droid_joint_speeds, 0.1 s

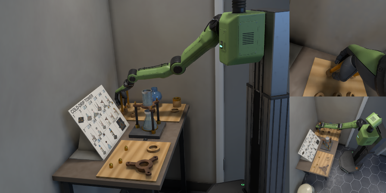R joints 38 25 43 -52 33, 632 -472 82, 0 0 -100, 72 -69 0, 30, tips 15 25 124, 23 69 125, 7 69 125, -10 40 66. Torso joints 743. Base. Camera 719 1469 780, -12 -94 -32, -99 15 -8

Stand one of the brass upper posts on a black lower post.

[0.01, 0.00, -0.05, 0.04, -0.01, 0.69, 0.000, 0.000, 0.000, 0.000, 0.000, 0.000, 0.000, 0.000, 0.000, 0.000, 0.000, 0.000, 0.000, 0.000, 0.000, 0.00]
